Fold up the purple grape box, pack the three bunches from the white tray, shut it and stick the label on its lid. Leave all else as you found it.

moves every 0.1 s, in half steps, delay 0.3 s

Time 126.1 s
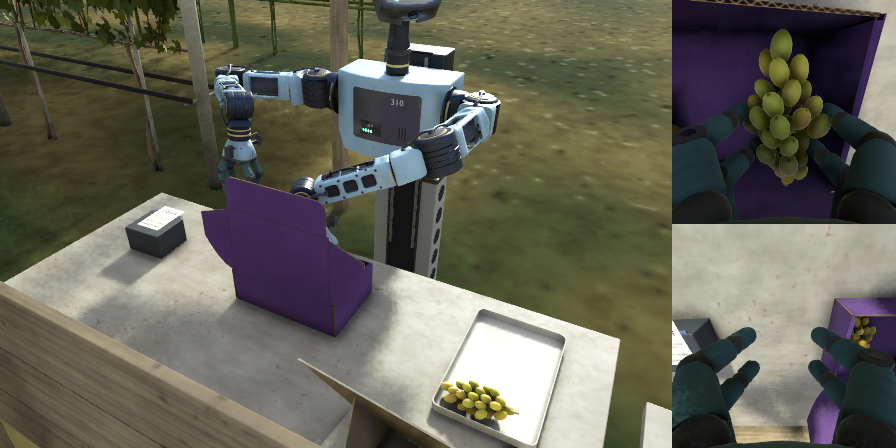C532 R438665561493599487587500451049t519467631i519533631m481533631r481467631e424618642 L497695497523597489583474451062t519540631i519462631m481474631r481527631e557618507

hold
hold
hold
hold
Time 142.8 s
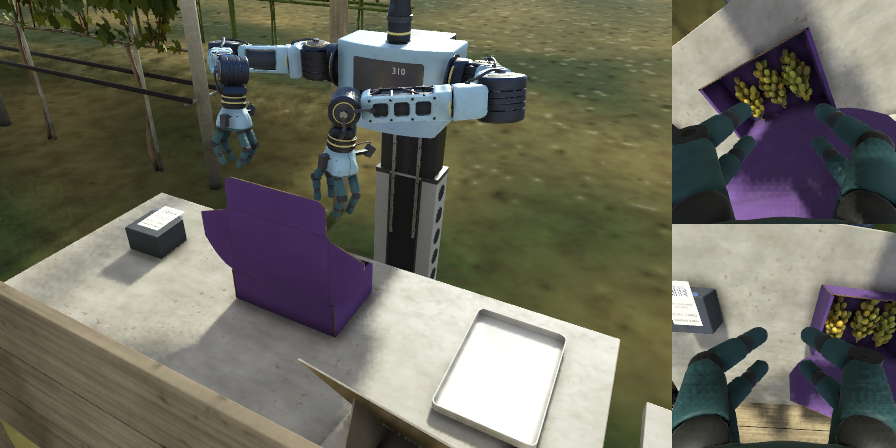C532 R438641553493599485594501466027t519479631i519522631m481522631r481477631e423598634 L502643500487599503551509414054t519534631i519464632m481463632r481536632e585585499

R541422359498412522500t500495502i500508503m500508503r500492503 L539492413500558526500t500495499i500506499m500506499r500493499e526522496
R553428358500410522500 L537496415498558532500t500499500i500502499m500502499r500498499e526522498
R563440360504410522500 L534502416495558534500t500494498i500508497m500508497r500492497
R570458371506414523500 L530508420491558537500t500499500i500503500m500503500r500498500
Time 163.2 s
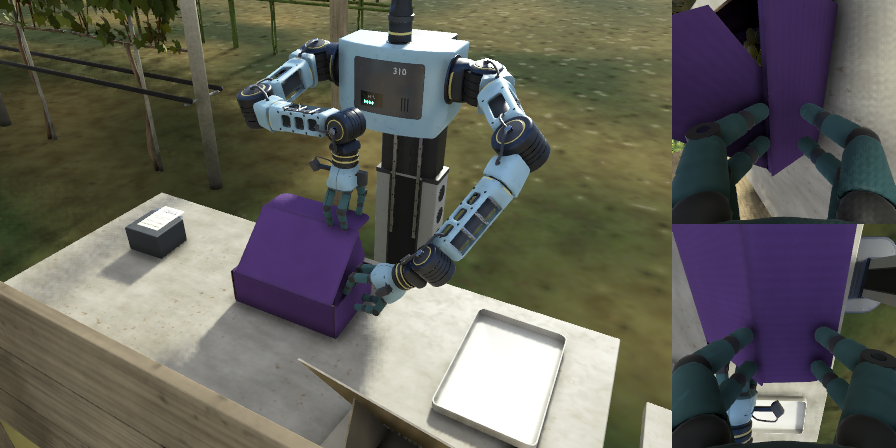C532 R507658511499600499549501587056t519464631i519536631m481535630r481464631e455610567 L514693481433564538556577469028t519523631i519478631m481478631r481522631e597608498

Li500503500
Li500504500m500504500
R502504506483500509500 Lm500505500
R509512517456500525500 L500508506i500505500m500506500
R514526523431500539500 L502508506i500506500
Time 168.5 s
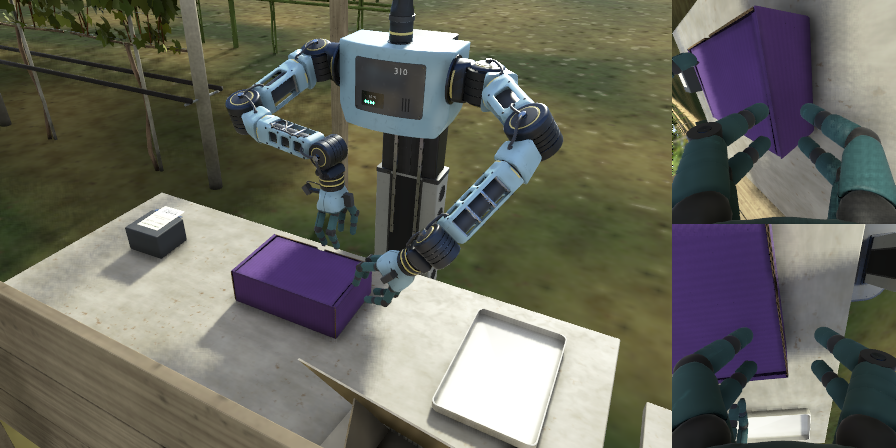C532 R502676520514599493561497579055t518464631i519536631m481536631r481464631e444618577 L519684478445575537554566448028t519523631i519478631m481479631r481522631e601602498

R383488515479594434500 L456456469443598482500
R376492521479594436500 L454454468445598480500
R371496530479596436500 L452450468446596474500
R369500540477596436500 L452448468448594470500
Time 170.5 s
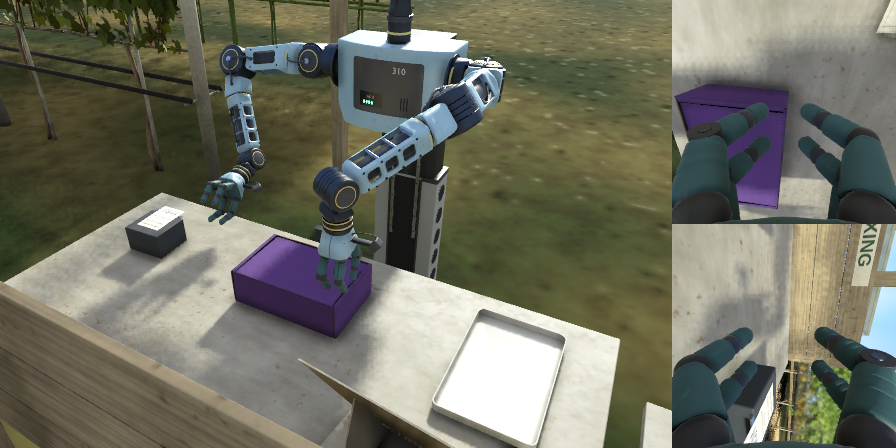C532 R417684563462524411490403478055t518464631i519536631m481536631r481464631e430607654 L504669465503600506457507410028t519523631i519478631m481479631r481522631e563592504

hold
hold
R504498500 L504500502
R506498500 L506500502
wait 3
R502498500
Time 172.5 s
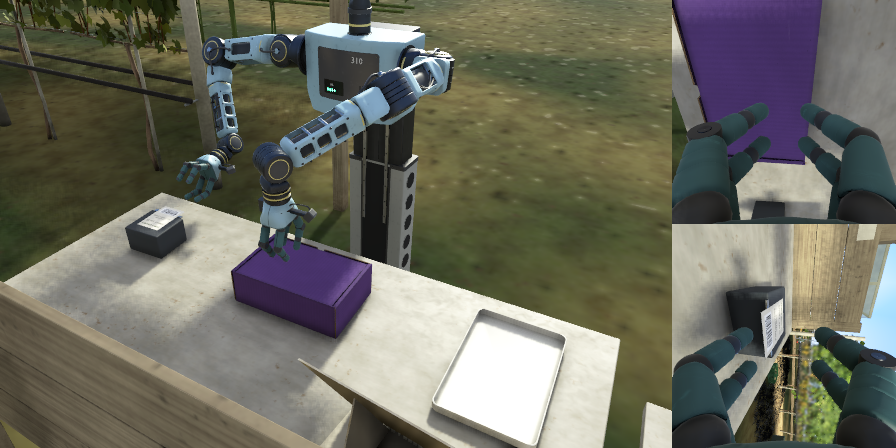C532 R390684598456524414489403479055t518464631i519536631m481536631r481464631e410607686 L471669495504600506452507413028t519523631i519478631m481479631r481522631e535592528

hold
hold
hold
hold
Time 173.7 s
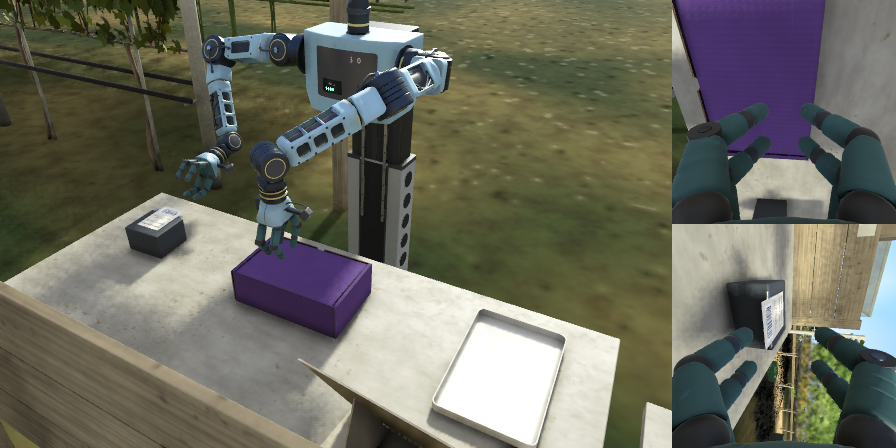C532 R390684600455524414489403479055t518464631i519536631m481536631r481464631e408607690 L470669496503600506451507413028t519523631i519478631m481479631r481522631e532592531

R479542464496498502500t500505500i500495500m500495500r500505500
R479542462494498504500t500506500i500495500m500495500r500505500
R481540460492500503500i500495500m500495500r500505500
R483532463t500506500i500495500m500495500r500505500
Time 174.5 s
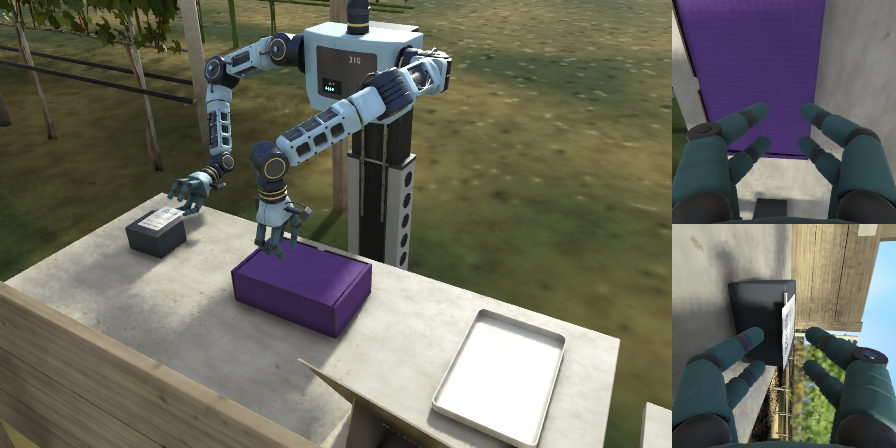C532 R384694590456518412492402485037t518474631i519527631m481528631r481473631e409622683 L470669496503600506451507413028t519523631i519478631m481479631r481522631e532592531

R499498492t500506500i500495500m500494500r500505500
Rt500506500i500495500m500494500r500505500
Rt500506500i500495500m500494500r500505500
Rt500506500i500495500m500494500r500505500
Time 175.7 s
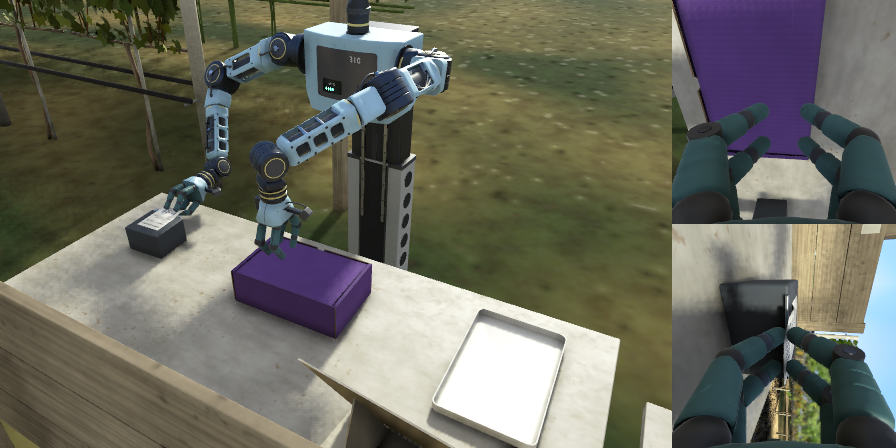C532 R381696585455518412492402485000t518495632i519510631m481509632r481490631e410626681 L470669496503600506451507413028t519523631i519478631m481479631r481522631e532592531

Rt500510495i500488494m500484493r500510494
Rt500512494i500483492m500481491r500514492
Ri500484492
Rr500513493
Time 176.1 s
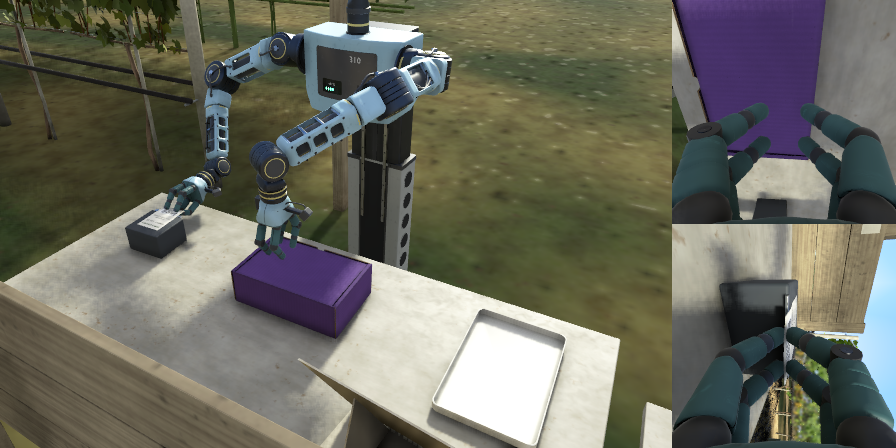C532 R381696585455518412492402485000t518495631i519509631m481508632r481494631e410626681 L470669496503600506451507413028t519523631i519478631m481479631r481522631e532592531

hold
R504496502
R504490502500500500500
R504480502
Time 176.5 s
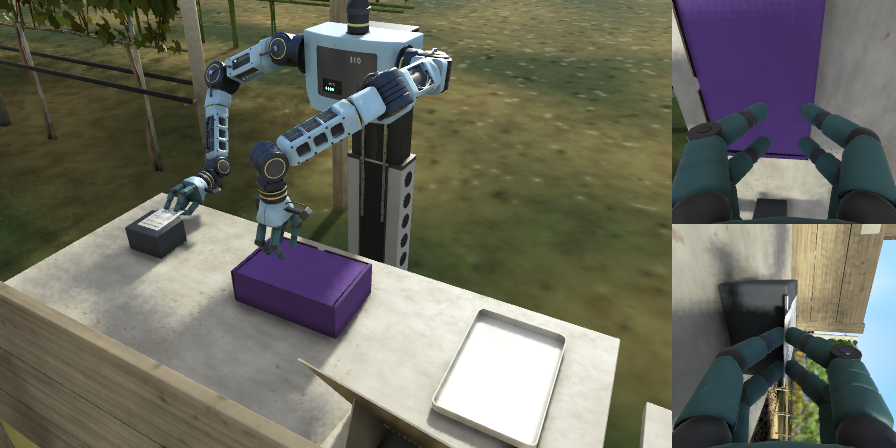C532 R381696585455517412492402485000t518496631i519508631m481507631r481495630e410626681 L470669496503600506451507413028t519523631i519478631m481479631r481522631e532592531

R504470502
R506456506
R509444513502500500500
R511434519504500498500
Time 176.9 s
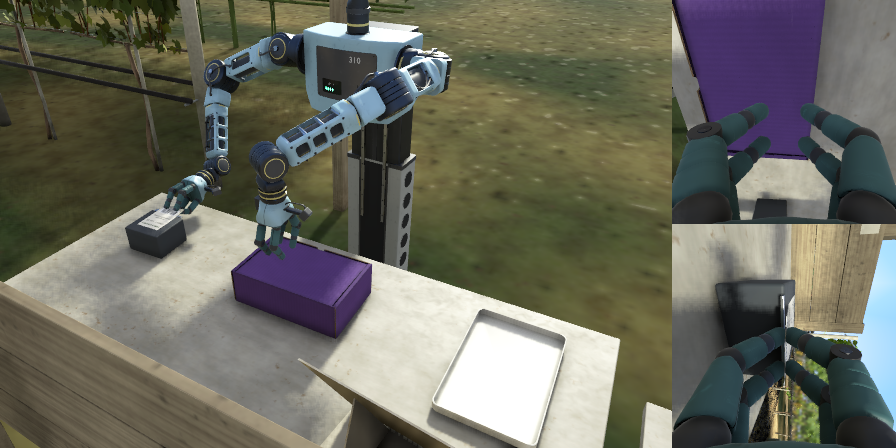C532 R381694585455518412492402484000t518496631i519508631m481507631r481495630e409625681 L470669496503600506451507413028t519523631i519478631m481479631r481522631e532592531

R514428525508500497500
R516424529508500495500
R520424532510500495500
R518440527
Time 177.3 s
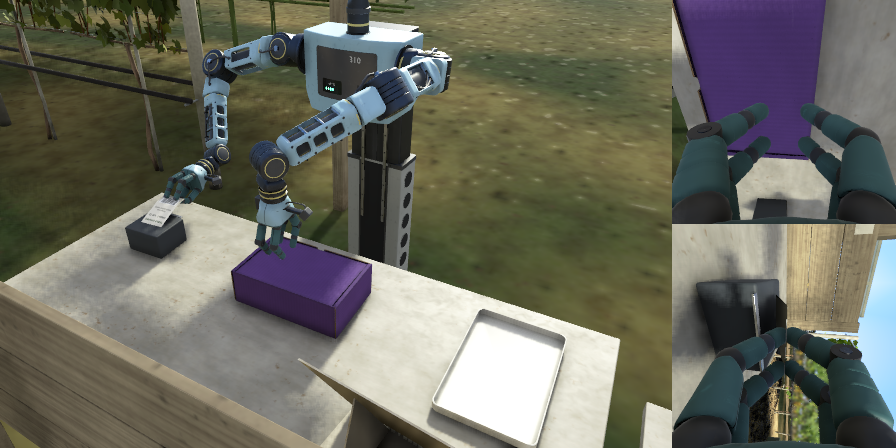C532 R382685587455519413491402483000t518497631i519508631m481506631r481495630e408618684 L470669496503600506451507413028t519523631i519478631m481479631r481522631e532592531

R513464517504498498500
hold
hold
R502498500
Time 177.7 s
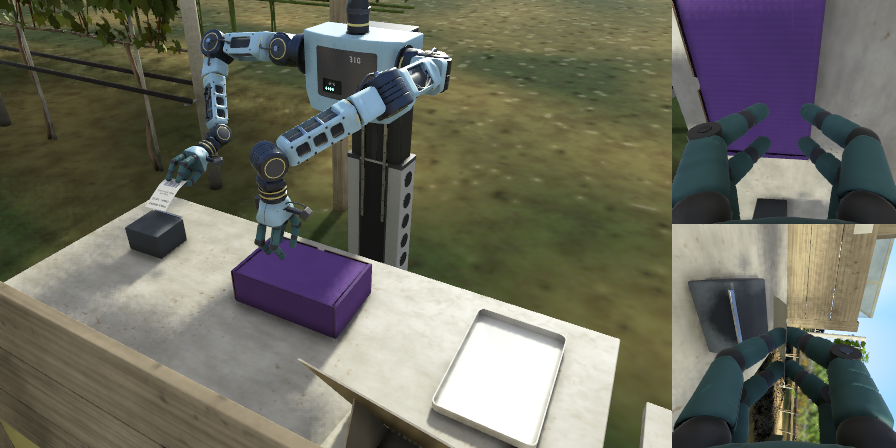C532 R385674592456526414488403477000t518497631i519508631m481506631r481495630e408604690 L470669496503600506451507413028t519523631i519478631m481479631r481522631e532592531

hold
R506498496 Lt500496500i500505500m500504500r500496500
R524502476494500500500
R546508447488502499500 Lt500496500i500505500m500504500r500496500
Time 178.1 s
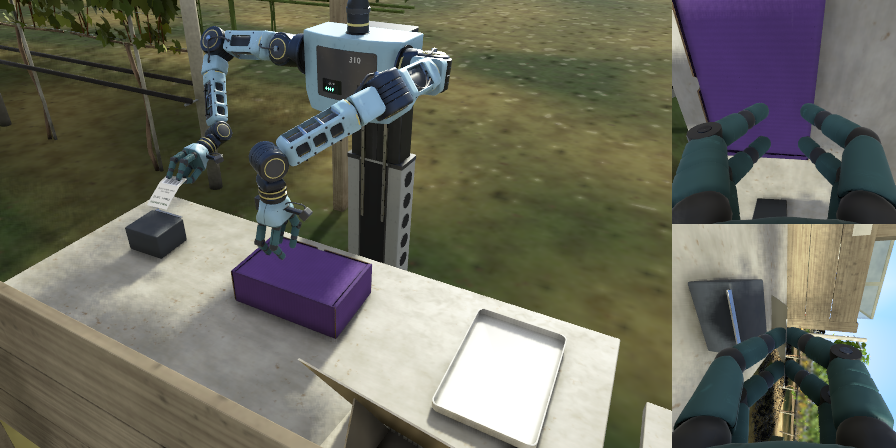C532 R385673592457526414488403477000t518497631i519508631m481506631r481495630e408601690 L470669496503600506451507413028t519523631i519478631m481479631r481522631e532592531

R570514419484504499500 Lt500496500i500504500m500504500r500496500
R588516400482504499500 Lt500496500i500503500r500496500
R603516389484504497500 Lt500498499i500504498m500503499r500496499
R613512382486506497500e520628419 Lt500494498i500512496m500511497r500489497
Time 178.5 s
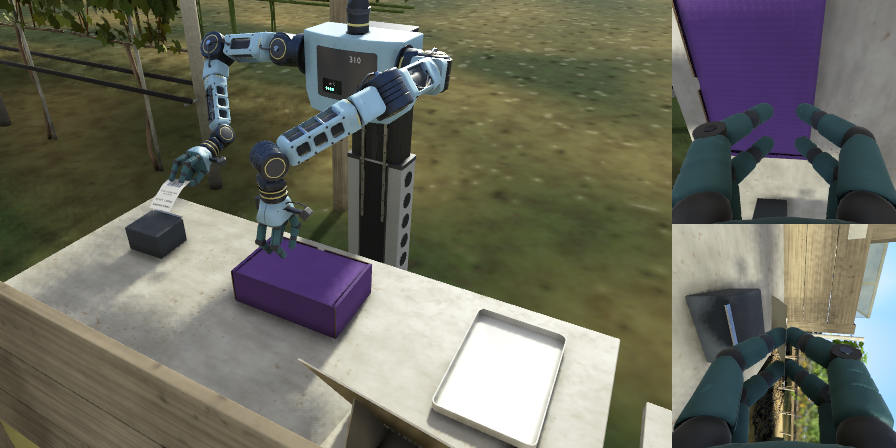C532 R389674587456523413488403481000t518497631i519508631m481506631r481495630e408605689 L470669496503600506451507413019t519518631i519483631m481482631r481519631e532592531

R621510381490508497500e529624406 Lt500499500i500504499m500503499r500497499
R625506381494508498500 Lt500494499i500509497m500509497r500491497
R629502383500506496500 Lt500502502i500494502m500495502r500504502
R631496386504506496500 Lm500495502
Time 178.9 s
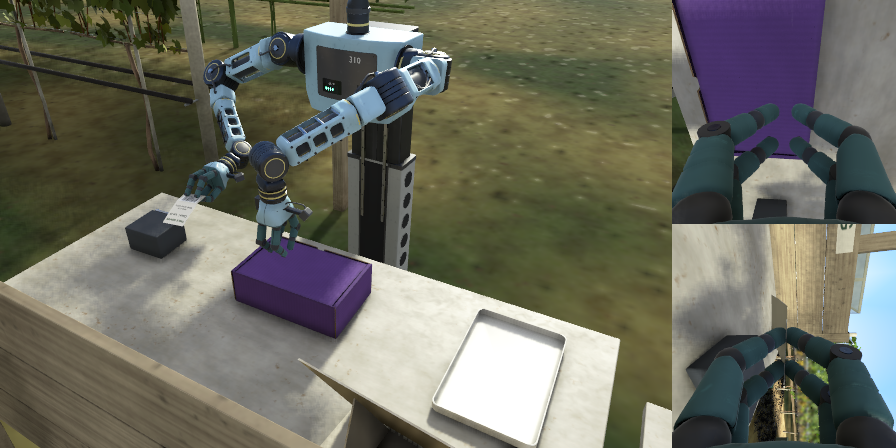C532 R405677568453515413486401490000t518497631i519508631m481506631r481495630e409625680 L470669496503600506451507413007t519513629i519490629m481489629r481512629e532592531

R635492390510504497500
R636490396514504499500 Lt500501500
R640488400518500499500i500484492m500485492r500512494e582550374
R644484405522498500500e586534374
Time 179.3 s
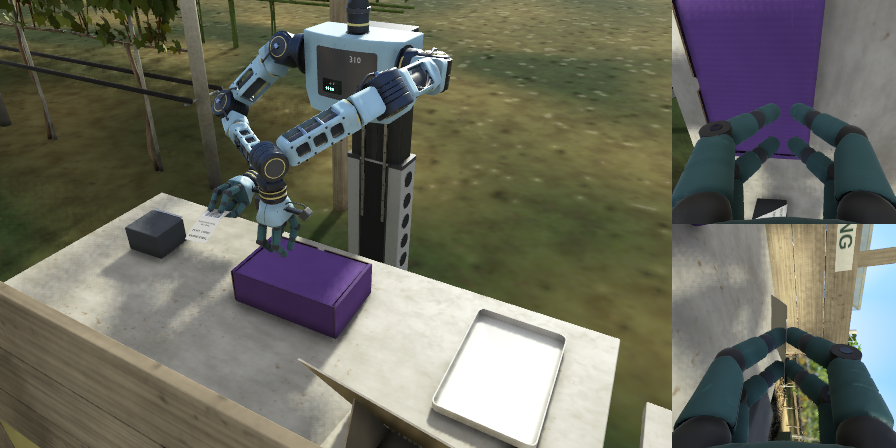C532 R423677551450515415484402492000t518497631i519508631m481506631r481495630e417644662 L470669496503600506451507413008t519513631i519489630m481488630r481512630e532592531

R647480411524496496500e592520377
R647476419527494494500e597510385
R640474430525492492500e594498399
R629472442523490492500e596496421
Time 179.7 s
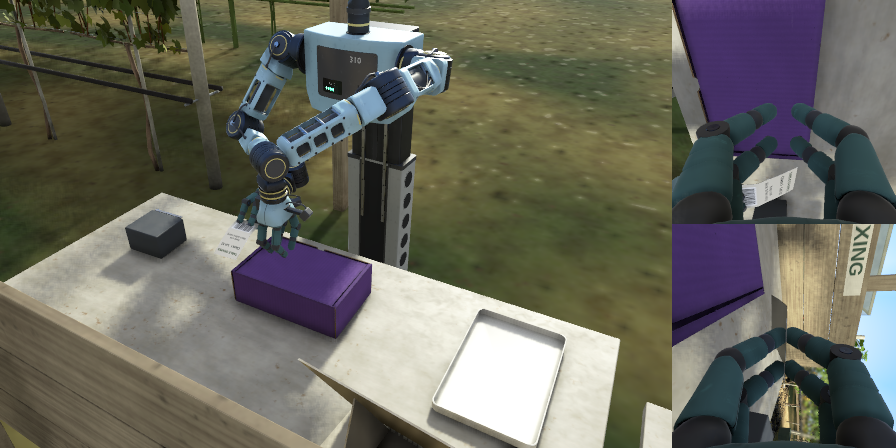C532 R448676531448524418484403482000t518497631i519508631m481506631r481495630e431654641 L470669496503600506451507413012t519514631i519486631m481486631r481514631e532592531

R612474454519490491500e598502447
R591476465515492491500e595506469
R560482480511494493500e567506485
hold
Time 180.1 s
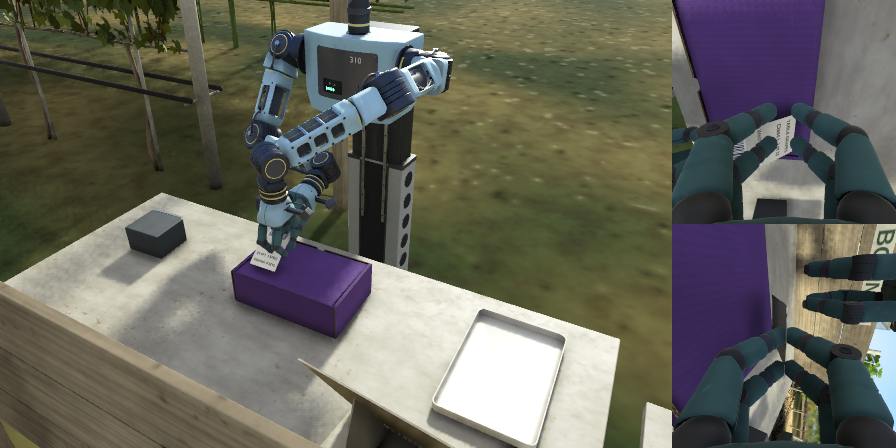C532 R471672519453538420481407468000t518497631i519508631m481506631r481495630e447655624 L470669496503600506451507413012t519514631i519486631m481486631r481514631e532592531

hold
R500498502
hold
hold
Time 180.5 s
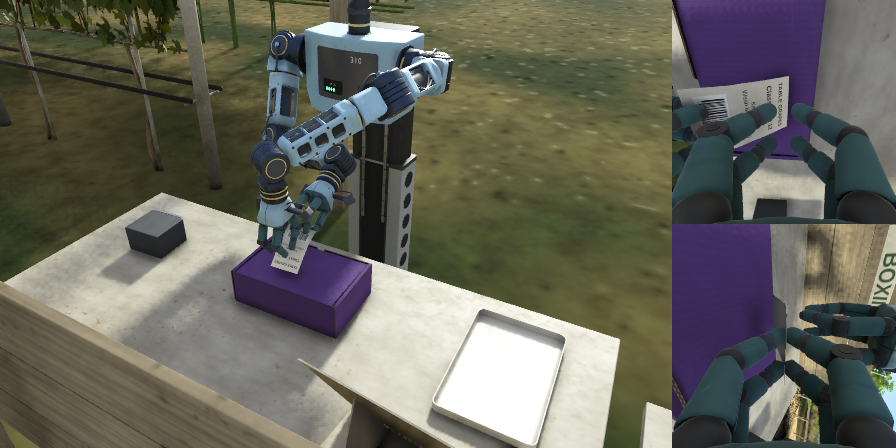C532 R481670515456544422479410461000t518497631i519508631m481506631r481495630e460656620 L471669496503600506451507413012t519514631i519486631m481486631r481514631e532592531

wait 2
R498498504 L500498504
R496498506
hold
L500498504
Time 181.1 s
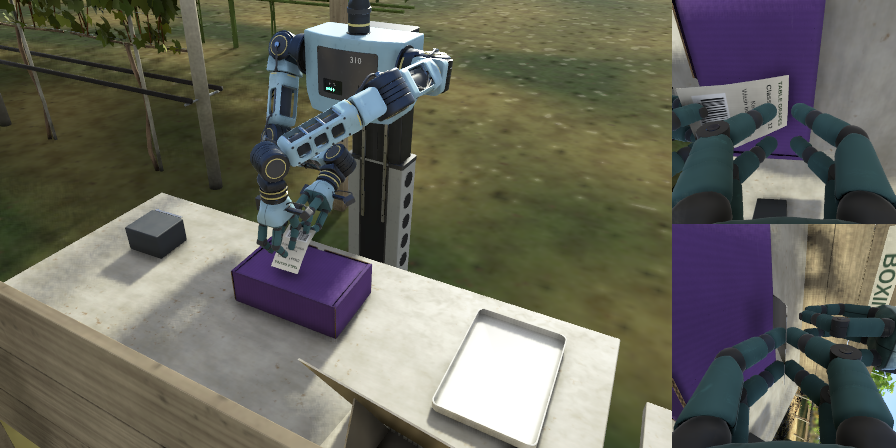C532 R481670515457544421479410461000t518497631i519508631m481506631r481495630e460656620 L470669496503600506451507413012t519514631i519486631m481486631r481514631e532592531

R500500502
hold
hold
R500512504 L502502504
R502526506 L502508506
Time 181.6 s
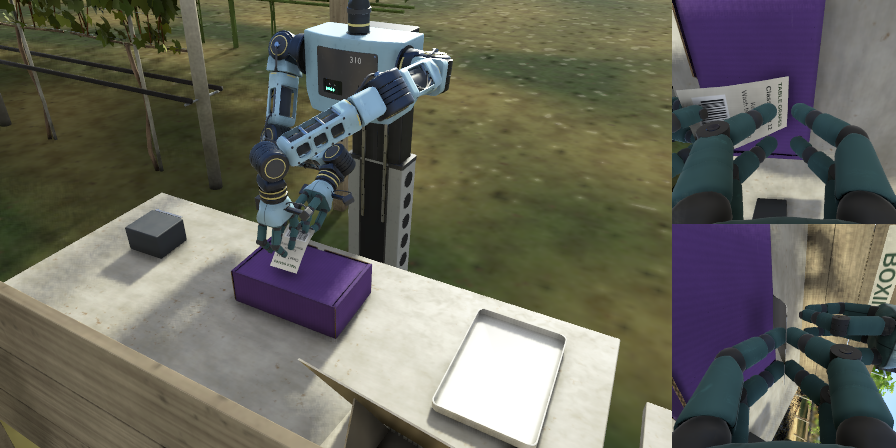C532 R480670516457544421479410461000t518497631i519508631m481506631r481495630e459656620 L470669496503600506451507413012t519514631i519486631m481486631r481514631e532592531

R502536506 L501520508498498500500e504518498
R502536506 L503530510496498502500e507522492
R501534508502500498500 L505542512
R503534508506500496500 L507546513494500504500
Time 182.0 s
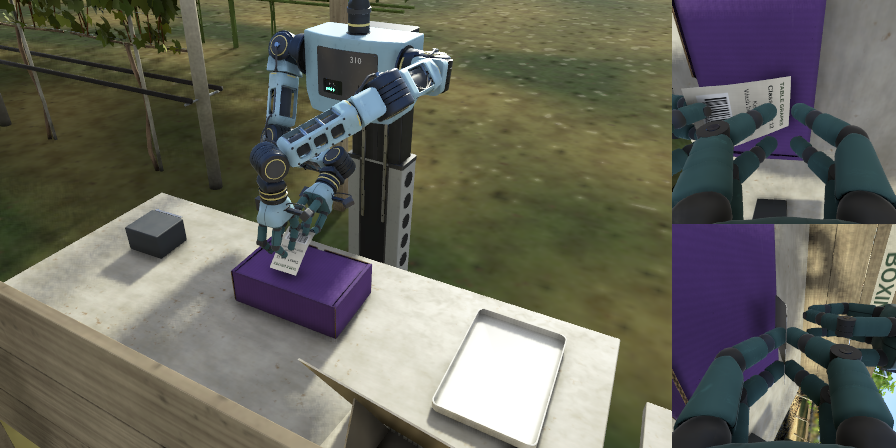C532 R481672516457544421479410461000t518497631i519508631m481506631r481495630e459657620 L470670496503600506451507413012t519514631i519486631m481486631r481514631e532592531

R503532510508500495500 L509550517494500504500
R503528508510500495500i500483491 L509552519494500504500
R501518508 L509550517494500504500
Re502498500 L507546515e508526497
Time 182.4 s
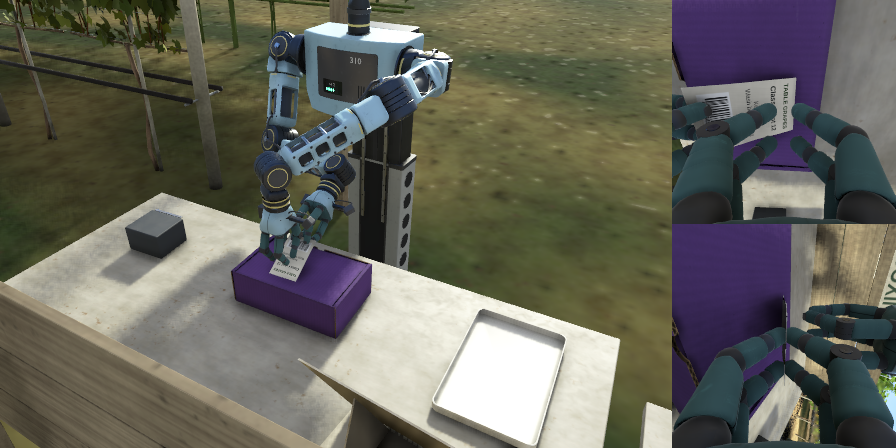C532 R481678517457546422478411460000t518497631i519508631m481506631r481495630e460658622 L471677498502600504452504412012t519514631i519486631m481486631r481514631e533595530

L505540508496500502500e502528498
L502536506e498532502
L500524504
hold
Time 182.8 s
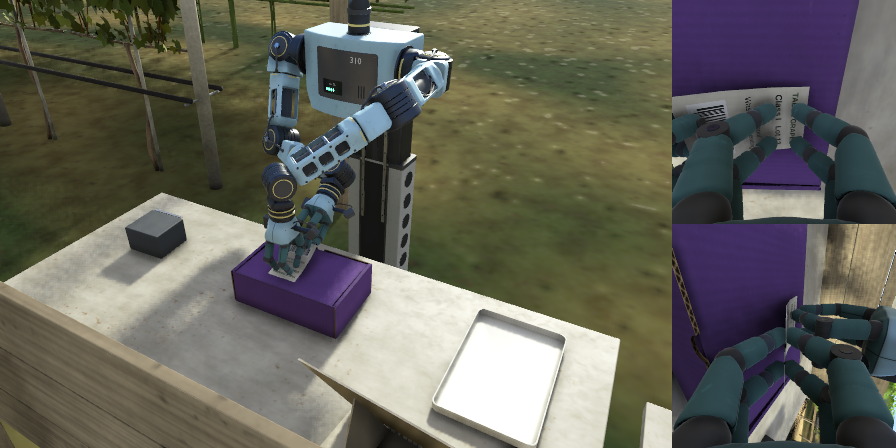C532 R481682518458550424476413456000t518497631i519508631m481506631r481495630e461658622 L472685500500600501452501412012t519514631i519486631m481486631r481514631e535598529

Lt500502501
Li500500501
Lr500502501
Lt500503502
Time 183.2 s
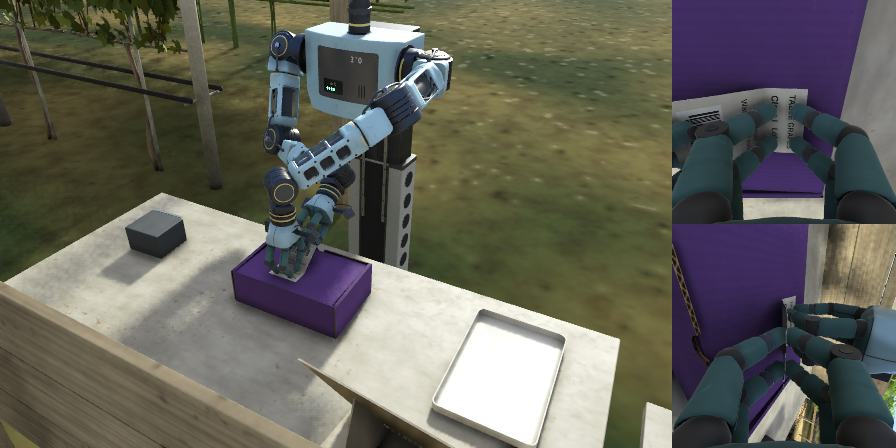C532 R481682518458550424476413456000t518496631i519508631m481506631r481495630e461658622 L472687500500600499452499412012t519513630i519485631m481486631r481513630e536600529

Rr500511495
Lr500503502
Rt500496499i500501500m500501500r500497500 Lt499504502
Ri500501500m500501500
Rt500496499i500501500m500499500 Lt499505502
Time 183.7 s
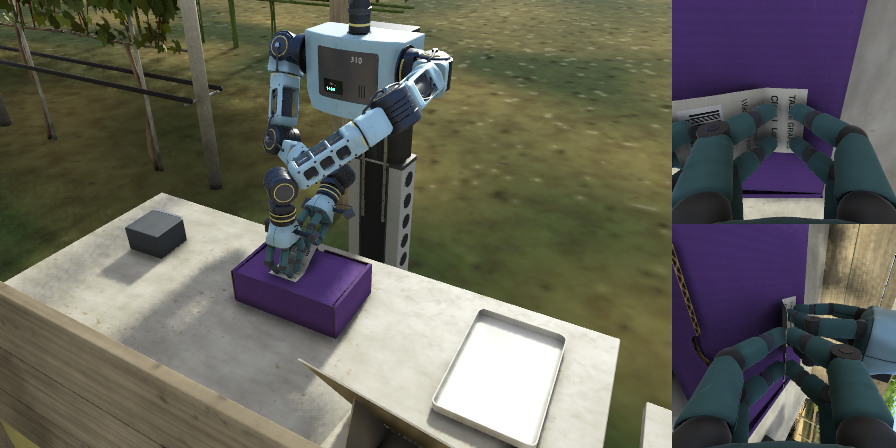C532 R481682517458550424476413456000t518496631i519508631m481506631r481495630e461658622 L472687500500600499452499412011t519513630i519485631m481486631r481513630e536600529

Rt500496499i500500501m500499500r500497500 Lr500504502
Rt500496499
Rt500496499i500499500r500497500
Rt500495500 Lt499506502r500505502
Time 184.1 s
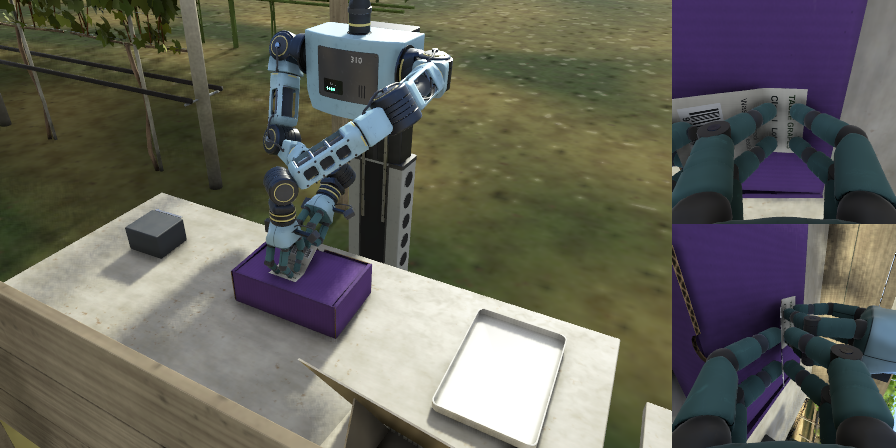C532 R481682518458550424476413456001t519491631i519508631m481507631r481491630e461658622 L472687500499600499452499412011t519513631i519485631m481485631r481513631e536600529

hold
hold
Rt500498502r500497500 Lt500506502r500505502
Rt500497502
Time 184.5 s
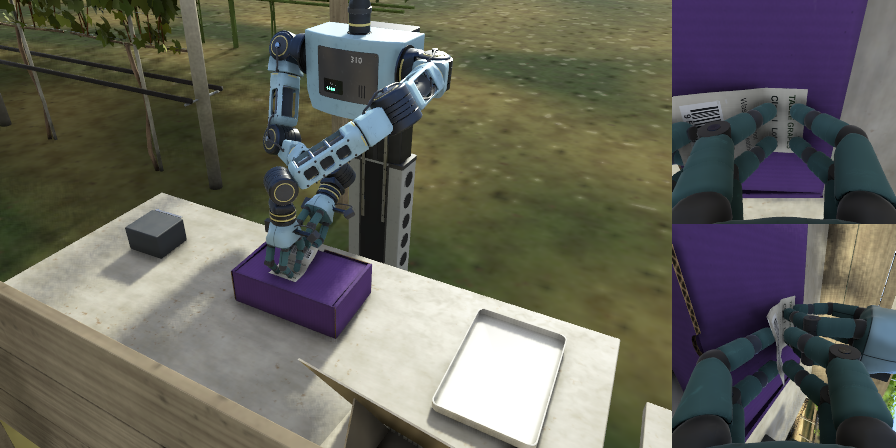C532 R481682518458550424476413456007t518485630i519507631m481506631r481488630e461658622 L472687500499600499452499412011t518513631i519486631m481485631r481513631e536600529

Rt500497502 Lt500506502
Rt500497502r500497499 Lr500506502
Rt500498501
Rt501500500r500497499
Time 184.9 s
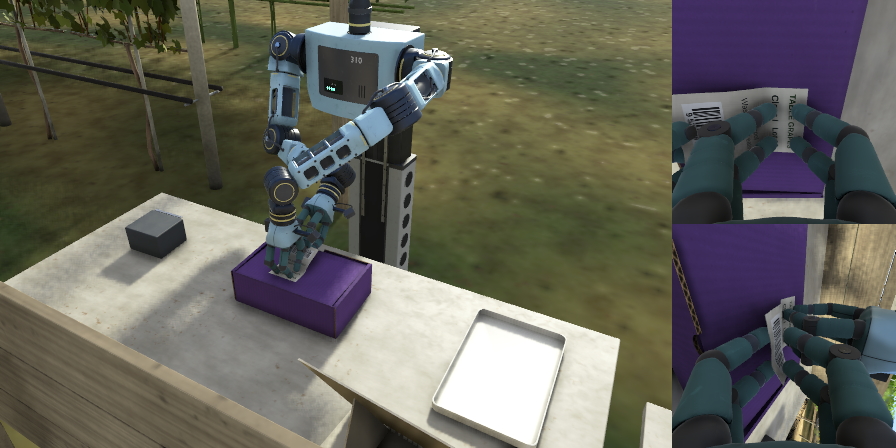C532 R482681518458550424476413456009t518481632i519507631m481506631r481485631e461658622 L472687500499600499452499412013t518514631i519485631m481485631r481514631e536600529

Rt500503498r500497499
R498500498r500496500 L502516502
Rt499503498r500495501 Lt500505502
Rt499503498r500494501
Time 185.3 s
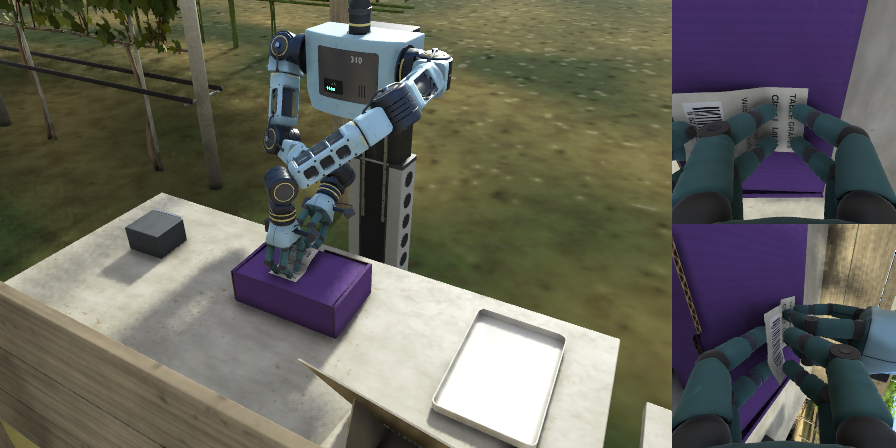C532 R481681518458550424476413456011t519480633i519507631m481506631r481481630e461658622 L472687500499600499452498412013t518515631i519485631m481485631r481515631e536600529

hold
Rr500498501 Lr500505503
Rt500501501r500501501
Rt501500502r500503501 Lt500505503
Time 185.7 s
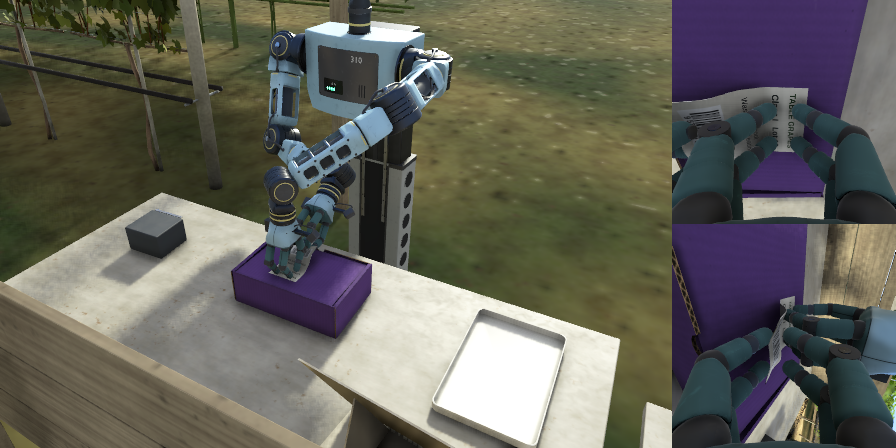C532 R481682518458550424476413456008t518483631i519507631m481506631r481477630e461658622 L472687500499600499452498412013t518515631i519485631m481485631r481515631e536600529

hold
Rt502497502r500503500
Rt501496502 Lt500505502
R500502500t501495500r500501499
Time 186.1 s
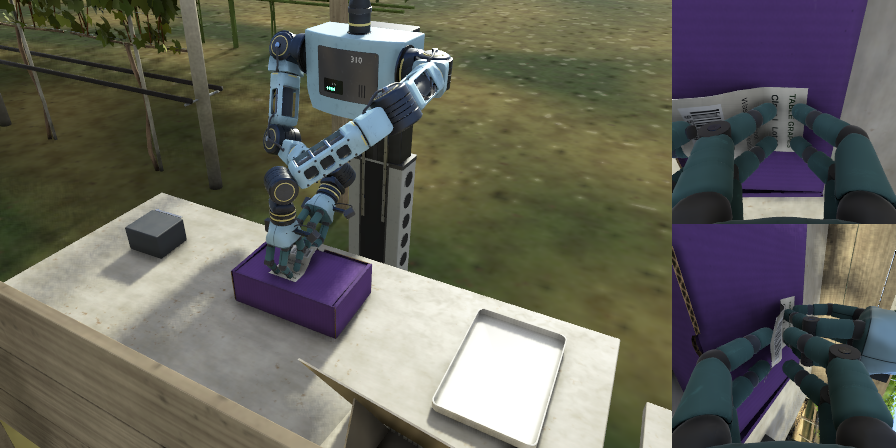C532 R481681518458550424476413456008t518483632i519507631m481506631r481478631e461658622 L472687500499600499452498412013t518515631i519485631m481485631r481514631e536600529

Rt499496499r500498499
R502500502t499497498
Rt498500498r500497499 Lt500505501r500506501
R500500502t498504498r500496500
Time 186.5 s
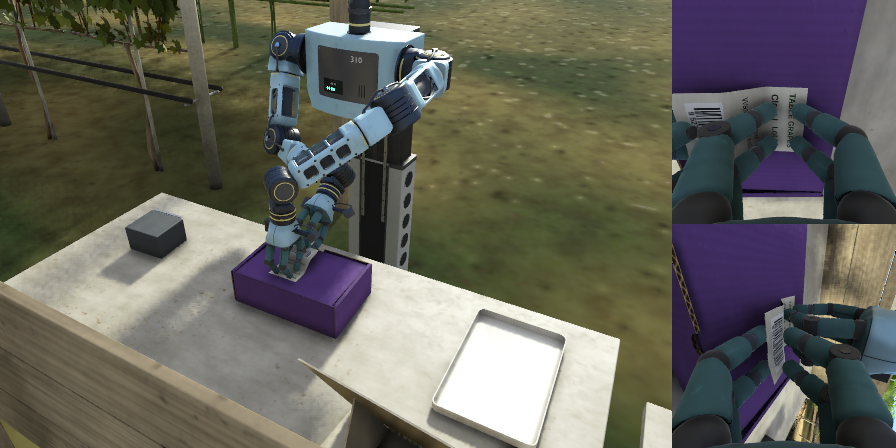C532 R481682518458550424476413456012t520479633i519507631m481506631r481480631e461658622 L472687500499600498452498412013t518515632i519485631m481485631r481514632e536600529

R502500504t498509498
Rt499508499r500497501
Rt499506500r500500501
R502498506t501504501r500502501
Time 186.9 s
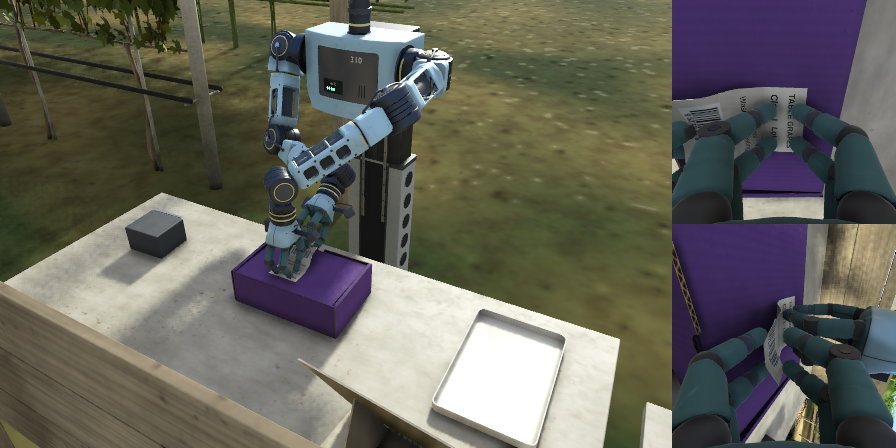C532 R481682518458550424476413456013t518478631i519507631m481506631r481479630e461658622 L472687500499600499452498412012t518514631i519485631m481485631r481514631e536600529

Rt503502501r500503501 Li500500499r500507502
Rt503499501
R502500504t503496501
R502500504t502494500r500499500
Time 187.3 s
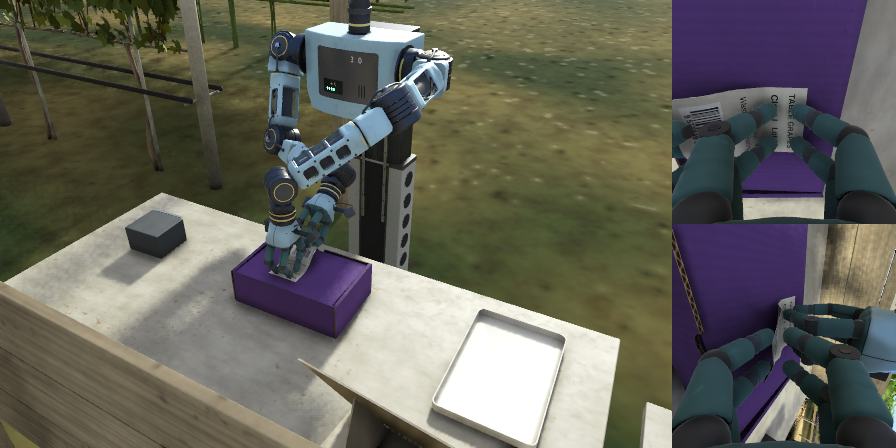C532 R482681518458549424476413457006t517485632i519507631m481506631r481479631e461658622 L472687500499600499452499412012t518514631i519486631m481485631r481514631e536600529

Rt501496498r500499499
Rt499496498 Lr500507502
R504498502t497499498 Lr500507503
Rt497504498r500499500
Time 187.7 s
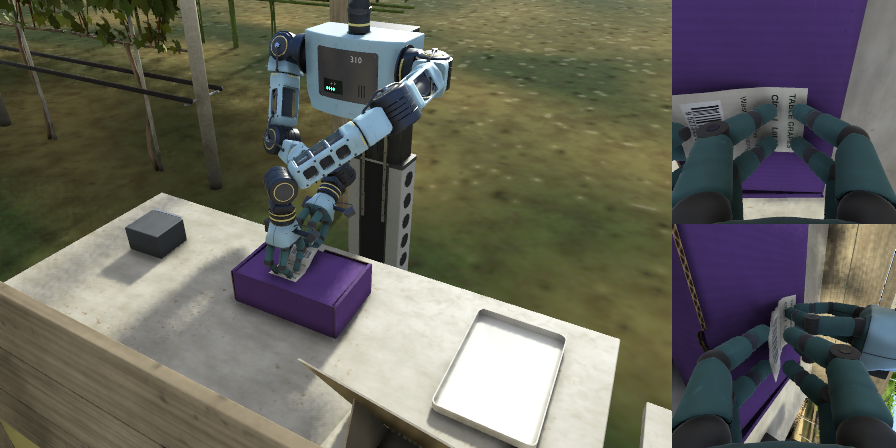C532 R482681519458550424476413456012t520479633i519507631m481506631r481480632e461658623 L472687500500600499452498412013t518515631i519486630m481485631r481514631e536600529

Rt497509498
R502500502500498498500t498506500 Lt501506503i500500501
R502500502t500504501
Rt502503501 Lr500507503
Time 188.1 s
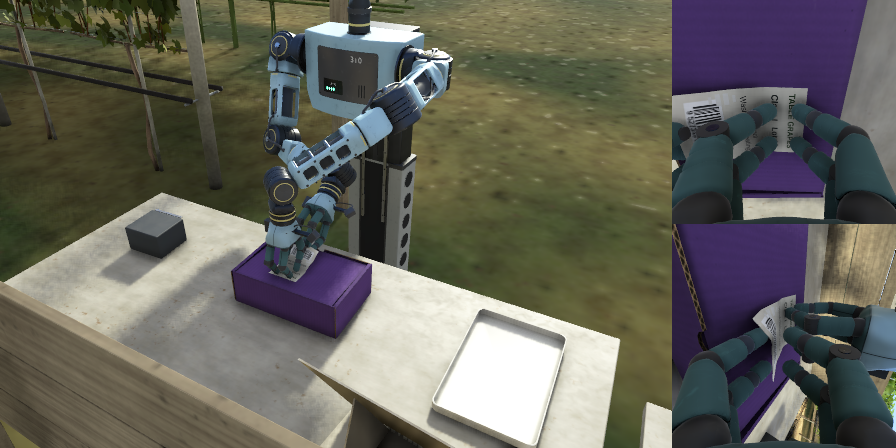C532 R482681519458549424476413457012t518479631i519507631m481506631r481479631e461658623 L472687500499600499452499412013t518514631i519486630m481485631r481514631e536600529

Rt503501502
Rt503498502
R500500500t503495501 Lt500505502
R500500500t502495499
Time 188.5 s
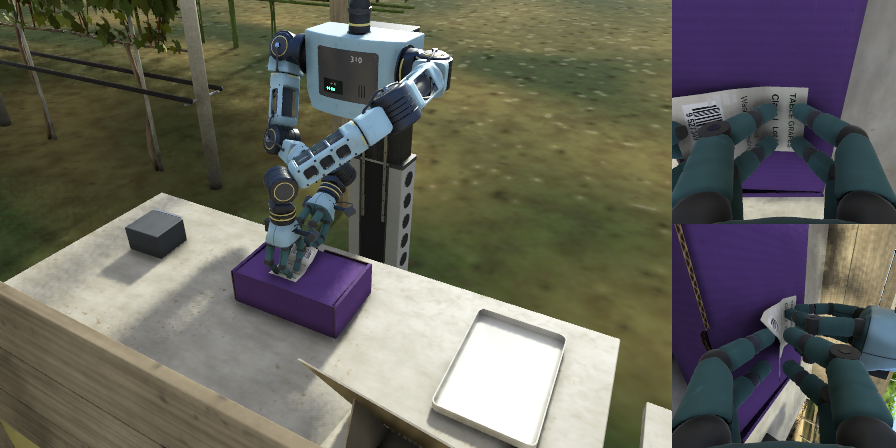C532 R482681519458550424476413456006t518485632i519507631m481506631r481479631e461658623 L472687500499600499452498412013t519515631i519486631m481485631r481515631e536600529

Rt501496499
R502500502t499496498
Rt497499498
Rt497502498
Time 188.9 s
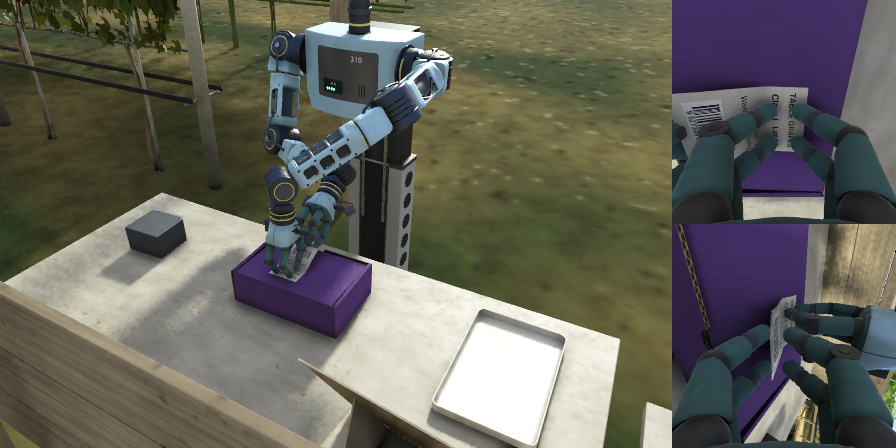C532 R482681519459550424476413456011t521480633i519507631m481506631r481479631e461658623 L472687500499600499452498412013t519515631i519486631m481485631r481515631e536600529

R504498504t497507498
Rt498507499
R504500504t500505501 Lr500507502
R502500504t502504501 Lt500506501
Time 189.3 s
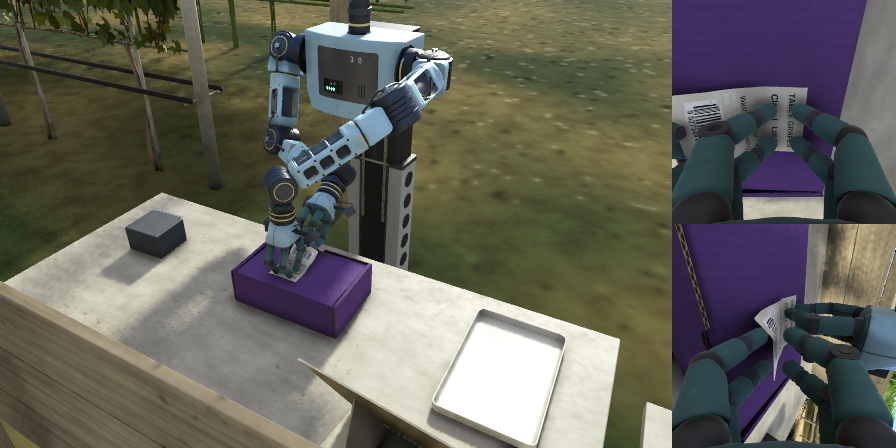C532 R482681519458550424476413456012t518479631i519507631m481506631r481479631e461658623 L472687500499600499452498412012t519514631i519486631m481485631r481514631e536600529

R502500504t503502502
Rt503499502
R500500504t502496500 Lt500505502
R500500502t500496499r500499500
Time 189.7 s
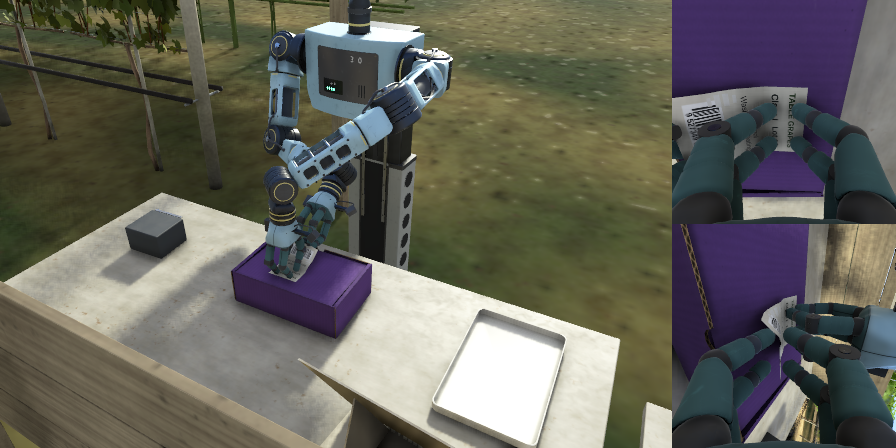C532 R483681520458550424476413456006t517485632i519507631m481506631r481479631e461659623 L472687500499600499452498412013t519515631i519486631m481485631r481515631e536600529

R500500502t499496499
Rt499496499
R502500502
Rt500498499
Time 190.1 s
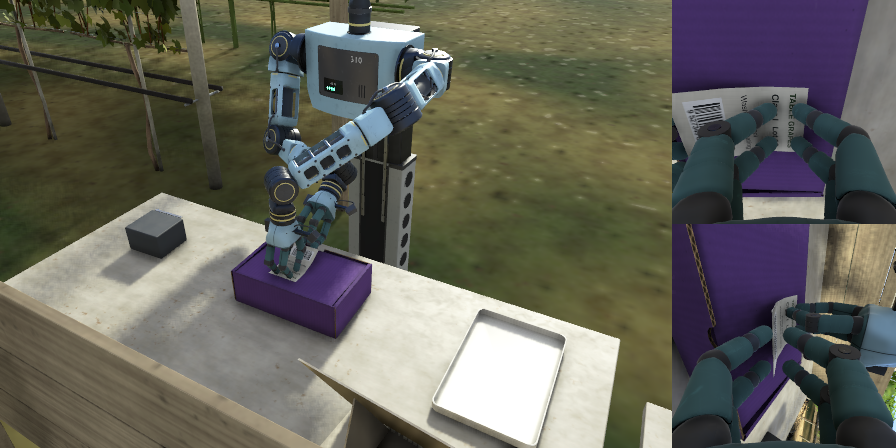C532 R483681521459550424476413456009t519482632i519507631m481506631r481478631e461659624 L472687500499600499452498412013t519515631i519486631m481485631r481515631e536600529

hold
Rt500499500 Lt500504502
hold
hold
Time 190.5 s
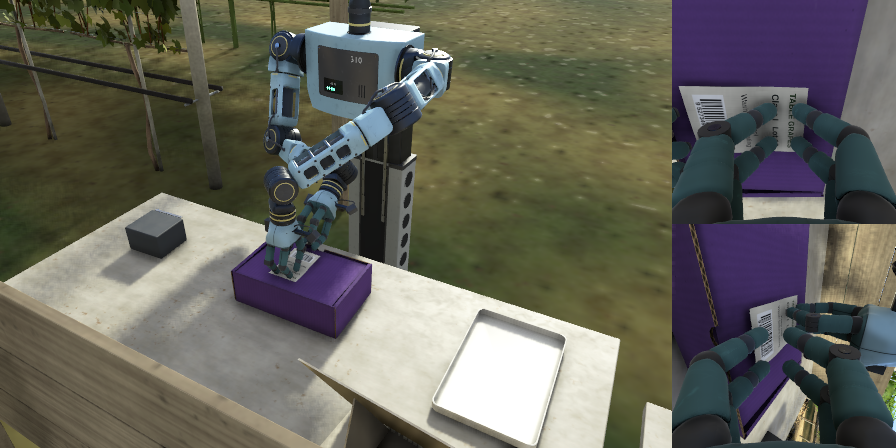C532 R483681521459550424476413456013t519478631i519507631m481506631r481478631e461659624 L472687500499600499452498412013t519515631i519486631m481485631r481515631e536600529

R485486537 L506500504
R466472572e452516554 L511488509
R435466589496500502500e424516574 L525484518
R407470585494500506500 L536488529r500503501
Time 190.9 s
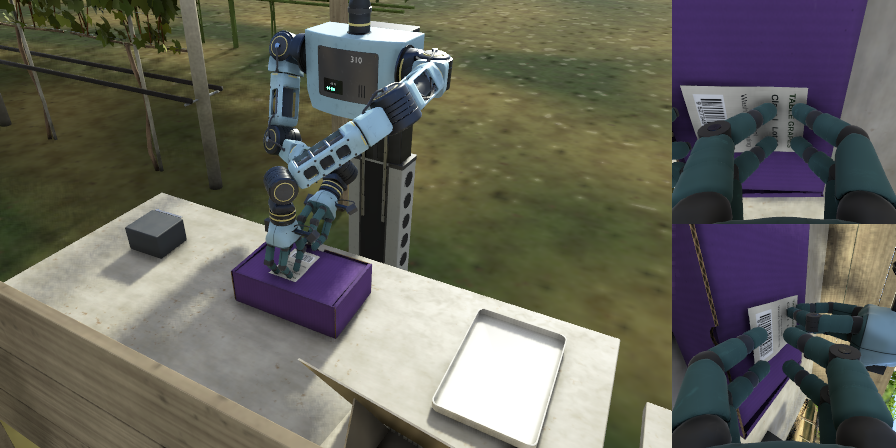C532 R483681521459550424476413456013t519477631i519507631m481506631r481478631e461659624 L472687500499600499452498412013t519515631i519486631m481485631r481515631e536600529

R386478574489502507500 L534502529t500497499r500497499
R373482565489502507500 L522518522r500495498
R365486556489502507500 L511522511r500495498
R362488554489502507500 L504512506t500498499
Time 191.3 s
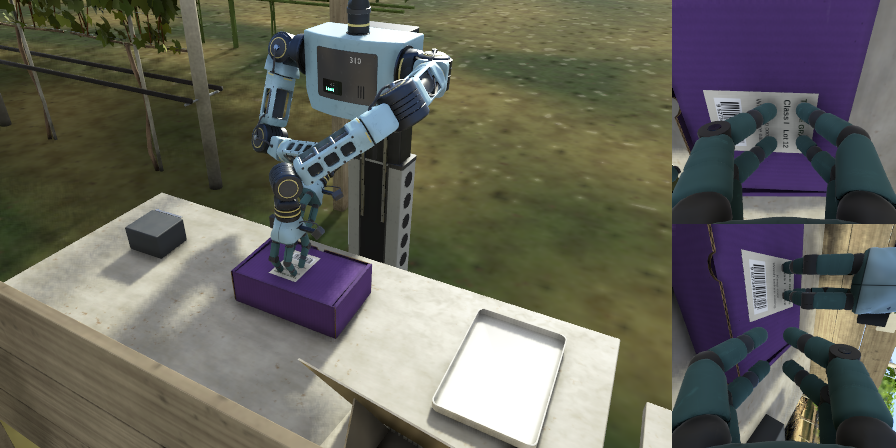C532 R472676534459548423477412458013t519477631i519507631m481506631r481478631e451661635 L476686503500600499452499412017t519519633i519486631m481485631r481520633e540597527

R364490552489502507500 L500498506
R374488551490500505500 L493486510r500498500
R413490536492500503500 L481482515r500498500
R454494521 L468486520r500499500
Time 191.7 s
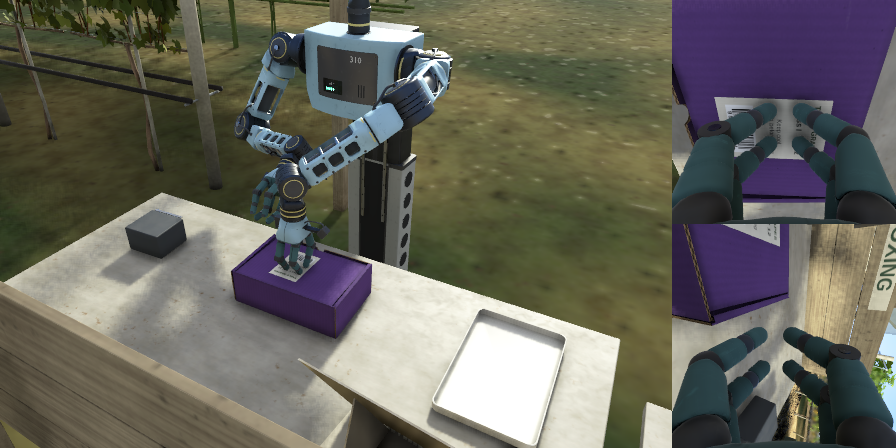C532 R450674544457542420480409463013t519477631i519507631m481506631r481478631e434658649 L478687504500600499452499412014t519516631i519486631m481485631r481516631e542596526

L471506518
L481522513
L494522506
L500512504
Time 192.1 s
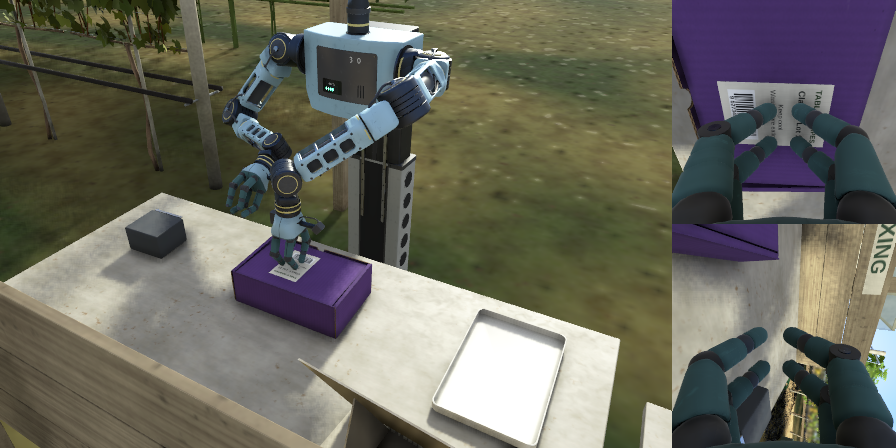C532 R436672549456538418482407467013t519477631i519507631m481506631r481478631e424651661 L474686507500600500452500412013t519515631i519486631m481485631r481514631e540596527

R502498502 L505496510
L512484523r500501500
L526482550
L541486573
